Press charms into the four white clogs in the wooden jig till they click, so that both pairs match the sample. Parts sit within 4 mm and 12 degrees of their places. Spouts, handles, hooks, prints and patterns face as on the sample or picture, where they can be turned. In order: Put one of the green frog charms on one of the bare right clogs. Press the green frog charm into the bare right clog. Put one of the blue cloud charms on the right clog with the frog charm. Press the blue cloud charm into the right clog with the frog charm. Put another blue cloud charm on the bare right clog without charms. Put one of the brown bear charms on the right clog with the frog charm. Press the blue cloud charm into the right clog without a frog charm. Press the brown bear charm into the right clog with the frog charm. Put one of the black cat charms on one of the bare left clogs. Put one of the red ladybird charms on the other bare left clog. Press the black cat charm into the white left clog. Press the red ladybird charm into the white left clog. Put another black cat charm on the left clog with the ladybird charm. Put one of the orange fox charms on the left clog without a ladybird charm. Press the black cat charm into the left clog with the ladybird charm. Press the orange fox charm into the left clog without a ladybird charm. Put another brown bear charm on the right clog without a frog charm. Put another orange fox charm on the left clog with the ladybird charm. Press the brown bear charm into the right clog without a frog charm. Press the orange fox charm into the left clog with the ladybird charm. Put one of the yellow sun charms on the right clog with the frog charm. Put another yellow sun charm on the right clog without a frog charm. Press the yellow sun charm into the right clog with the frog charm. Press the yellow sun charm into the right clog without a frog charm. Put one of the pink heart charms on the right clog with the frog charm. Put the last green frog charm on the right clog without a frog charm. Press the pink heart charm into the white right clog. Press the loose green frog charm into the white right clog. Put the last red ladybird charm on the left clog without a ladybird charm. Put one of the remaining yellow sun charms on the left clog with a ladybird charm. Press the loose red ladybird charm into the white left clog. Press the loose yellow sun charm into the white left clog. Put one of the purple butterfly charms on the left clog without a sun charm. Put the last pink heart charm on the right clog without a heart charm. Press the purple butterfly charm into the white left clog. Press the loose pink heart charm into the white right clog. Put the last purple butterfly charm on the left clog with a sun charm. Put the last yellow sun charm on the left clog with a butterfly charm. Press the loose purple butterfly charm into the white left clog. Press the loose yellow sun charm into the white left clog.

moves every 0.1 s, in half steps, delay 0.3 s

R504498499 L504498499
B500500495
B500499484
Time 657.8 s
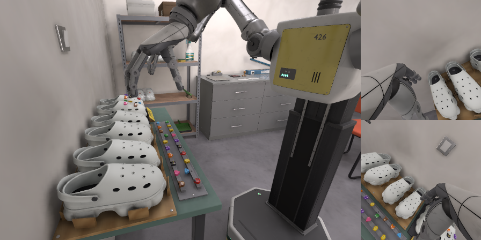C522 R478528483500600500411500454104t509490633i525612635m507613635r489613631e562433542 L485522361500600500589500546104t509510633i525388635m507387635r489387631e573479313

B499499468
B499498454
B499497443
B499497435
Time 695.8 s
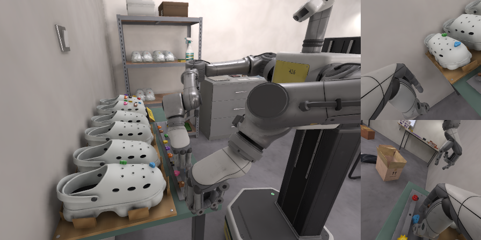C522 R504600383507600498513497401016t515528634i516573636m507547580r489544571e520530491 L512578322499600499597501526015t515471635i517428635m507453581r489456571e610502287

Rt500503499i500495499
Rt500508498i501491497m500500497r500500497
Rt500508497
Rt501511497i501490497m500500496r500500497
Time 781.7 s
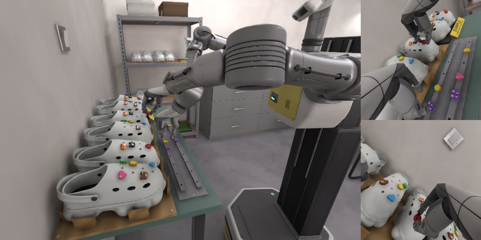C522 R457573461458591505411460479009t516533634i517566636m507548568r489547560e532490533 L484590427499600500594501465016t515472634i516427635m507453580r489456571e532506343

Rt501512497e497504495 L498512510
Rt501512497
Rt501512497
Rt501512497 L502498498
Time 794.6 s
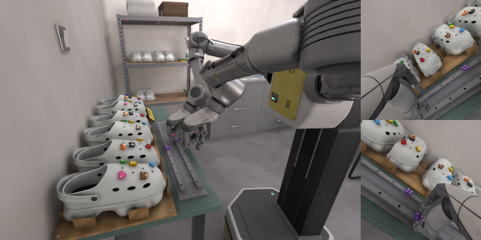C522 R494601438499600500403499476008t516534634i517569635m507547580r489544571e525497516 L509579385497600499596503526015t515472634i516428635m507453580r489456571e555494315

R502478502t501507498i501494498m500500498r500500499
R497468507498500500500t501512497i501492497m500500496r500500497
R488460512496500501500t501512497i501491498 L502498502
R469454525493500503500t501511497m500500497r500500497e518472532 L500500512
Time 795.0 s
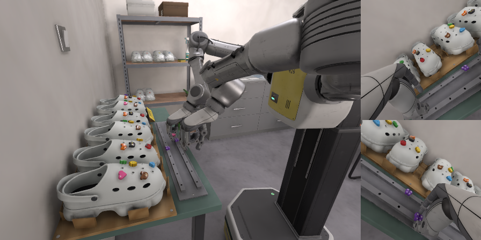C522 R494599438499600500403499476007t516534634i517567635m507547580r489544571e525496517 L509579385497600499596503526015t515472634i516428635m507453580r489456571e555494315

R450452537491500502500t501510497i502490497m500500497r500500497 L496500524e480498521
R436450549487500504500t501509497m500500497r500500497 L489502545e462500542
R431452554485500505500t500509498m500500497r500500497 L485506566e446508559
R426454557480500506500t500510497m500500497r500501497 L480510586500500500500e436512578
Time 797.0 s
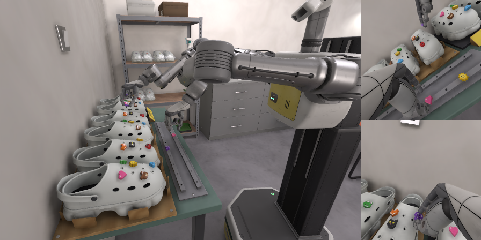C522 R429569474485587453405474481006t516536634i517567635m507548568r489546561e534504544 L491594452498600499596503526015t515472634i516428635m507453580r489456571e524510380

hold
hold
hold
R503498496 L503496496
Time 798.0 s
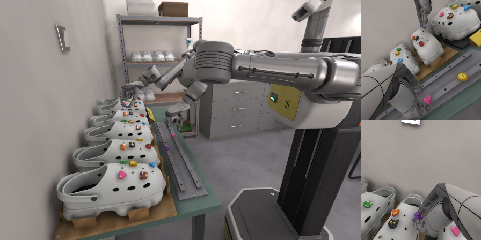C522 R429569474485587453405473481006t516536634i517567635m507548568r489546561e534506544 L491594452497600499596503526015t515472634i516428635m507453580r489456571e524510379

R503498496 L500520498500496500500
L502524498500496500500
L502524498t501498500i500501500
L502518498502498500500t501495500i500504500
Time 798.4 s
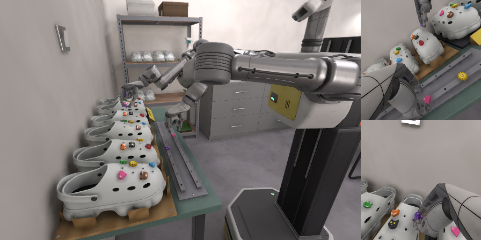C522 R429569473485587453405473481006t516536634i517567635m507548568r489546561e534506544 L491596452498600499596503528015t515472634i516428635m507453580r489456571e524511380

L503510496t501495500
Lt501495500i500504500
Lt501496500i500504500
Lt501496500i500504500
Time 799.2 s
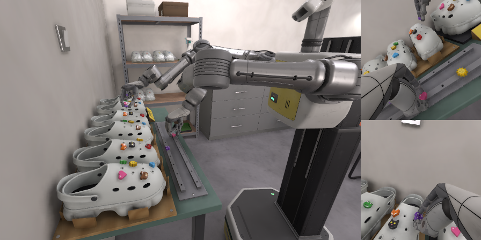C522 R429569473485587453405473481006t516536634i517567635m507548568r489546561e534506544 L491601452498600500596502529007t516466635i516432636m507453580r489456571e524514381

L492432488503500505500t501489497i502511497m500500497r500500497
L475422473508502510500t500490498i501509498m500500497r500500497
L457424459514502513500t500494499i500505499m500500497r500500497
L443432446515502517500t500495499i500505499m500500497r500500497
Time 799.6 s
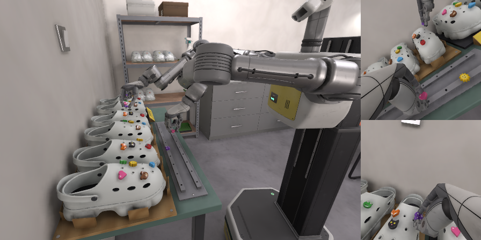C522 R429570473485587453405473481006t516536634i517567635m507548568r489546561e534506544 L490591451496600501596504529006t516465634i517433635m507453576r489456568e524508378

L436444441517502519500t500495499m500499497r500499498
L430454438519502520500
L427462435521502520500t500494498m500500499
L425470435521502520500t500493498i501507498r500499499
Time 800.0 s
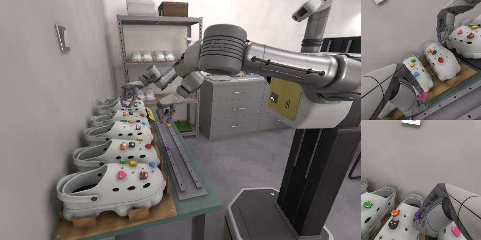C522 R429569473485587453405473481006t516536634i517567635m507548568r489546561e534506544 L477576441484598512595512528006t516465635i516432636m507453572r489456564e528501362

L425476435519502520500t500492498i501508498m500500499
L428484441515502517500t500491497i501509497m500499498r500499498
L432490449512502514500t501490497i502510497r500499498
L445496459510500510500t501488497i502511497m500499498
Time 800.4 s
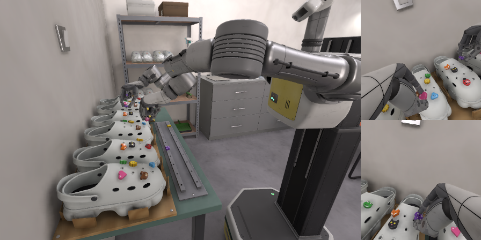C522 R429569473485587453405473481006t516536634i517567635m507548568r489546561e534506544 L457569426469591527593523529006t516465634i516433636m507452571r489455563e532502345

L457502469507500507500t501489497i502511497r500499499
L472506485503500505500t500491497i501509497
L485508493t500492498m500500499r500500499
L494504499502500502500t500496499i501505499m500501500r500501500
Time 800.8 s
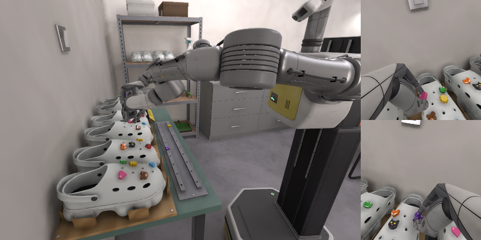C522 R429570473485587453405473481006t516536634i517567635m507548568r489546561e534506544 L446568418464587532592527530006t516464634i517433635m507451569r489454561e534506339

L500500500t500495499m500501502r500501501
Lt500494499m500501503r500501503
Lt500495499
hold
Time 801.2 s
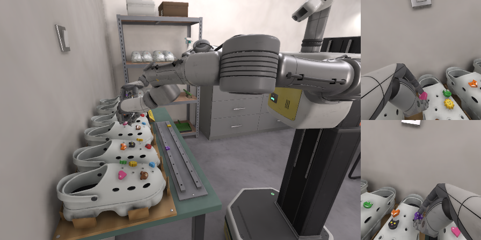C522 R429570473485587453405473481006t516536634i517567635m507548568r489546561e534506544 L444570418463587533591528530007t516465634i517432636m507452569r489454561e534508339

hold
L502498500
L504498503
hold
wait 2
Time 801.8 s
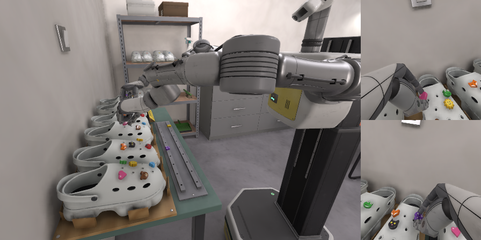C522 R429569473485587453405473481006t516536634i517567635m507548568r489546561e534506544 L444570418463587533591528530007t516465634i517432636m507452571r489455563e534508339

R501504494500498502500 L498504500498500498500m500500501r500500501
R502512490501498504500 L496510501497500495500
R500516490501500504500 L495514503
R500514492 L495512503498500498500
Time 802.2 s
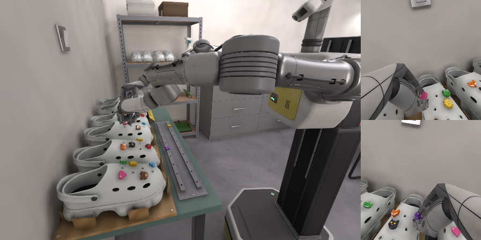C522 R429570473485587453406473481006t516536634i517567635m507548568r489546561e534507544 L444570418463587533591527530007t516465634i517432636m507452571r489455564e533508340

R501510492 L497508504
R503504494 L500504502
hold
hold
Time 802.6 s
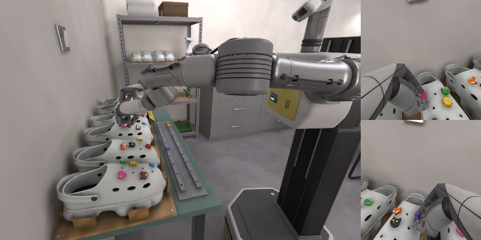C522 R428573471483587453406471480006t516536634i517567635m507548568r489546561e533512545 L442573419465588532592525530007t516465634i517432636m507452572r489455564e532509342

R502498498500500502500t501507498i501492498r500501500 Li500504499
Rt500502499i500497499r500501500 L502498498500500502500t500498500i500501500
Rt500499500i500501500r500499500 Lt500501500i500499500
Rr500499500
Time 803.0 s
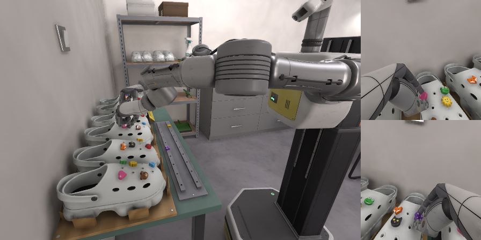C522 R428574471482586453406470481006t516536634i517567635m507548568r489546561e533513545 L442574419465588532592526530007t516465635i517432636m507452572r489455564e532509342

Rt500499500i500501500 Lt500501500i500499500
Ri500501500 Lt500501500i500499500
Rt499497500i500503500 Lt500503500i500497500
R504494501 L505494497t499505500i500496500
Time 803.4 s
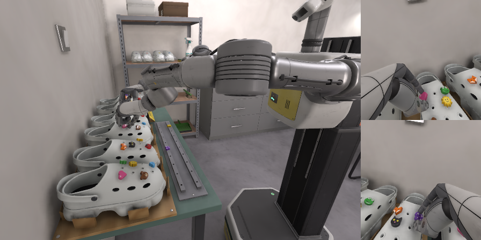C522 R428573471482586453407470481009t516534634i517569635m507548568r489546561e533513545 L442573419465588532592526530009t516467635i517431636m507452572r489455564e532509342

R507482507497502504500t499497500i500501500 L509482494501498504500t499505500i500498500
R504472513497502507500t500497500m500499503r500499503 L510472490502496513500m500501503r500501502
R486474510496504509500i500501500m500500506r500499506 L495474485501494516500t500500499i499500500m500501505r500501504
R467480502494504511500m500500506r500498508 L477482481499494516500m499500506r500501505
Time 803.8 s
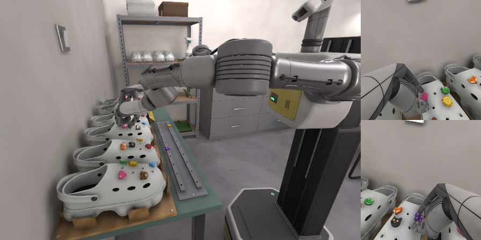C522 R429572471481586452407469481013t515531634i517572635m507548568r489546561e534513547 L443572418463588532591527530015t515471635i517428636m507452572r489455564e533509341

R472490497m500500504r500499506 L478492488500496510500t500499500m499500505r500501504
R491498496500502502500m500500502r500499505 Lr500501503
Rm500500502 L502496498m500500502
Rm500500502
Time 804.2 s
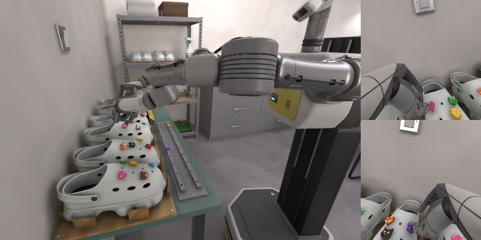C522 R423568473475583450408463484015t515529634i517573635m507548574r489543568e533518547 L439568415454583530587536534015t515471634i516427636m507453578r489456569e533509340

R504496501m500500502
Rm500500502
R500500500m500500502
R502500502m500500502 L502500498
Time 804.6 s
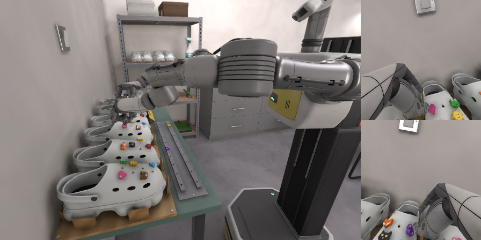C522 R423568473474583451408463485015t515529634i517573635m507547576r489543571e534518547 L439568415453583530587537534014t515471634i516427636m507453580r489457571e533509340

Rm500500502
Rm500500502
L502498498
hold
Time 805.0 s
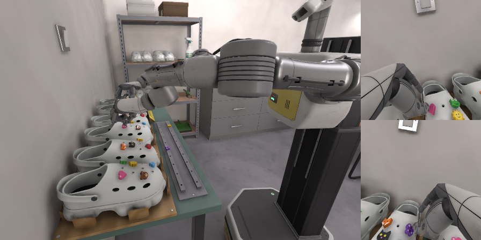C522 R423568473474583451408463485015t515529634i517573635m507547580r489543571e534518547 L439568415453583530587537534014t515471634i516427636m507453580r489457571e533509340

R503502496 L500502500
R501508492 L499510504
R502514490 L499516506
R502516490 L499516506
R502520490t500499501 L497522507
R500526488t499497501i499500500 L494528509
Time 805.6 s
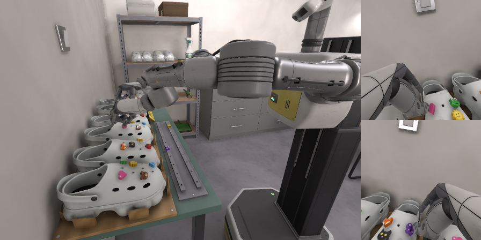C522 R423569472474583451408463485015t515529634i517573635m507547580r489543571e533520546 L438569416453583530587537534014t515471634i516427636m507453580r489457571e533510341

R498526487t499495502 L492528509
Rt499492502 L489526506t499506501
R495524485t498490502 Lt499508502
Rt498488503 Lt499509502
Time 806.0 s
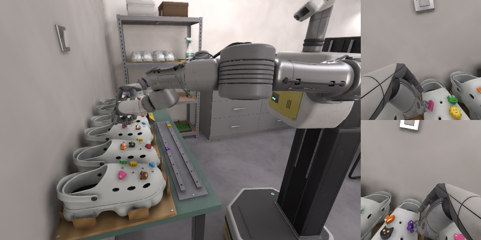C522 R424570472474583451408463485010t516535632i516573635m507547580r489543571e533522546 L439571417453583531587537534009t516466633i516427636m507453580r489457571e532512342

Rt498487503 L489524506498498502500t498509503
Rt497486503 Lt498510503
Rt497485503 Lt498511503
R496520489t497484503 L491522504t498512503
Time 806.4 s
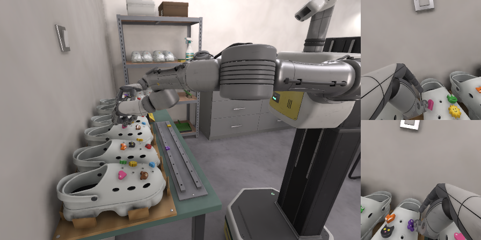C522 R424571472474583451408463485010t516535632i516573635m507547580r489543571e533522545 L439571417453583531587536533010t516466632i516427636m507453580r489457571e532512342

R497510493t497483503 L494514501t498512503
R502498502t497482503 L498502498t498513503
R508484510t497482503 L508488491t498513503
R526476515502500500500t497485502 L525480488498498500500t498512502
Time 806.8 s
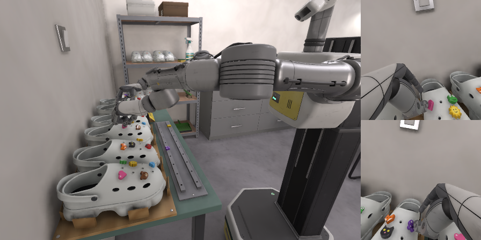C522 R424570472475583450408463485011t516533633i516573635m507547580r489543571e533521545 L439570416453583531587537533010t516467633i516427636m507453580r489457571e532512342

R550476514506500499500t500501500 L542478494496500497500t499504500
R573488512511500496500t502510498e528458534 L561486499491500492500t501494499
R590506509516500493500t502512498e527446528 L574504508488500486500t502491498
R596518508520498490500e525440519 L577518511486500479500
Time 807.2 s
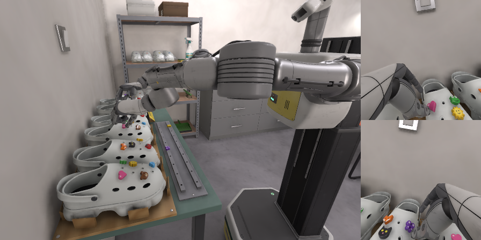C522 R428567475475584452408464484029t513516636i516573635m507547580r489543571e537516551 L443568415454584529587536534023t513480636i516427636m507453580r489457571e534508338

R597526506525498486500e523434508 L579526511484502475500e497478516
R597528502530498483500e515434497 L577530513482502474500
R598532500530500483500t500501500e509438487 L573534512483500472500
R595538502530500483500e505446485 L569538513483500472500
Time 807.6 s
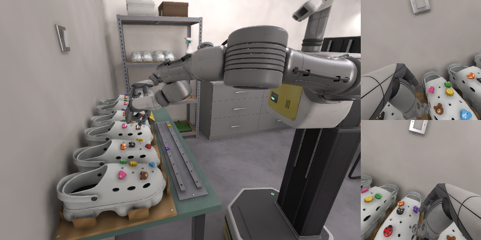C522 R446570477480591463406471480017t515527634i516573635m507547580r489543571e544504558 L458570416464591522591528531015t515471634i516427636m507453580r489457571e535503338

R593544503530498483500e499460482 L566546515483502472500
R585550502527498487500e492474478 L561550514482502476500
R571552499523500488500 L551552510486500479500
R555552498516500491500 L537550507491500484500
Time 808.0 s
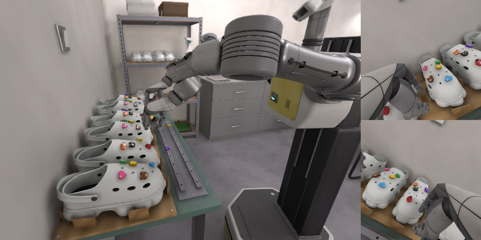C522 R467578478490598483404486476016t515528634i516573635m507547580r489543571e547494557 L474578419483598510595514527014t515471634i516427636m507453580r489457571e533501344

R537548499511498494500 L522544502494500491500
R522538500507498495500 L514534503497500493500
R511524498505500497500 L508520501499500496500m500500501
R506514499 L502510498
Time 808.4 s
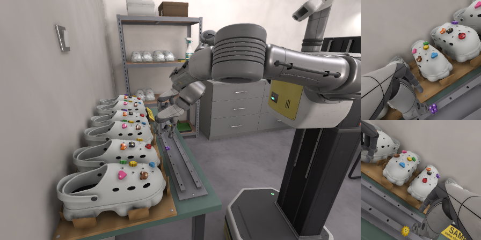C522 R481589479497600497404496474016t515528634i516573635m507547580r489543571e544495555 L484590420496600501596503526014t515471634i516427636m507453580r489457571e530505349

hold
hold
hold
hold
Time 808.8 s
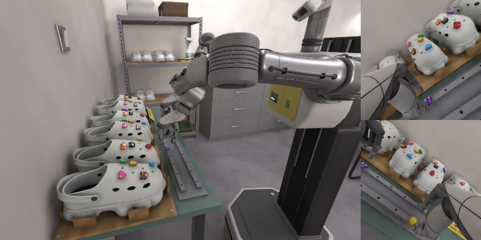C522 R483594480498600500404498473016t515528634i516573635m507547580r489543571e543497554 L485594421499600500596501526014t515471634i516427636m507453580r489457571e529507350

R500508498500502500500 L502510498500498500500
R500520498 L502520498
R500526498500502500500 L502524498500496500500
R502526498500502500500t500502500i500499500e487518491 L502524498t500499500i500503499
R502518498500502500500t501505500i500496500 L502518498t500496500i500507499
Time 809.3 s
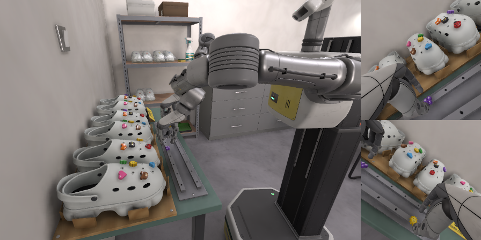C522 R483596480499600500403498474016t515528634i516573635m507547580r489543571e542498554 L485596421499600500596501527014t515471634i516427636m507453580r489457571e529509351

R502510498 L502510498i500506500
Rt501505500i501495500 Lt501496500
Rt501504500i501495500 Lt501496500i501504500
Rt500499500i500498500 Lt500499500i500503499
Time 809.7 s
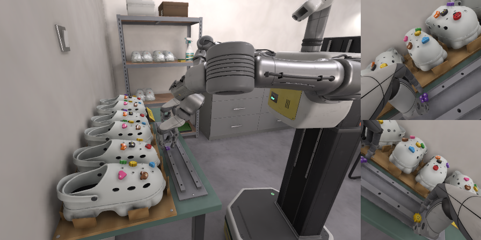C522 R483601480499600499403499476012t515531634i516571635m507547580r489543571e541501553 L485601421499600500596501528010t515469634i516431635m507453580r489457571e528511352

R502496500t500504499i500496499 Lt500495499i501507498m500500498r500500499
R502488498t501508497i501492497m500500497r500501498 L502490498t500491497i501510497m500500496r500500497
R502476498t501513497i501490497r500500497 L502476498t501489497i502511497
R496464499498500502500t501512497m500500496r500500497 L498454498496500501500t501488497i502511497m500500496r500500497
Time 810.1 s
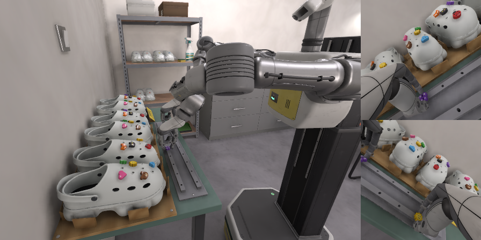C522 R483601480499600499403499476010t515532635i517569636m507547580r489543571e541501553 L485601421499600500596501528007t516467635i517434636m507453580r489457571e528511352

R487456502496500501500t501512497m500500497r500500497 L491434492491498502500t501488497m500500497r500500497
R467446502489498504500t501511497i502489497m500500497r500500497 L473424483485496505500t501488497m500500497r500500497
R446440504482498507500t501511497m500500497r500500497e514486511 L452424473478496508500t501489497m500500497r500500497
R432440505476498510500t501510497m500500497r500501497e513498515 L441432468472496509500
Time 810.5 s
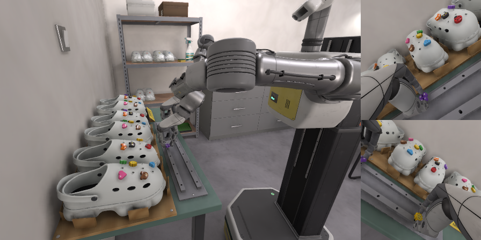C522 R482595480498600498403498476008t516534634i516568635m507547576r489543568e543497554 L484594420498600498596502529006t516466634i517435636m507453576r489457567e529505352

R424440506471498513500t501511497m500500497r500501497e511516518 L436442463468494510500t501489497i501512496m500500497r500499497
R422446505469498512500t501511497m500500497r500501497 L431450458468494510500
R420450503467498512500 L429458456470496511500t501489497m500500497r500499498
R423458500471500511500t501511497m500500497r500501498 L433466455474496509500
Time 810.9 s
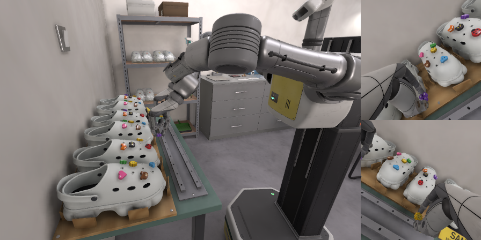C522 R469583480493598484404489475008t516534634i517568635m507548573r489544564e546496558 L473578413493598480594513530006t516466634i517435636m507453573r489457564e530496357

R429468497478500510500 L439476458478496508500t501489497m500499498r500499499
R441484489482500509500 L448486462484498507500
R454500487489500506500t501511497m500501499r500501499 L461496468489498506500
R474508489493500505500 L478502477t501489497m500499499r500499499
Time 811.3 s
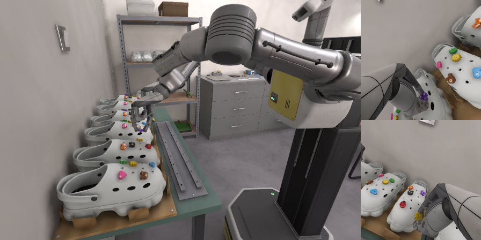C522 R451572480486592463405477478008t516534634i517568635m507548569r489545561e545503559 L458570403489591459592525530006t516466634i517435635m507453569r489455562e529494363

R490508490 L490504486497500504500
R499504494 L498502491
hold
hold
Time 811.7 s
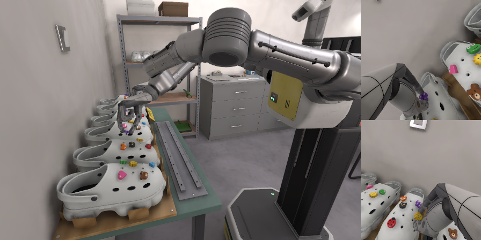C522 R442573477484588456406472479008t516534634i517568635m507548568r489546560e542510557 L450569397487587453591529529007t516466634i517435635m507451568r489454561e528495365

R502498498
hold
hold
R503498496
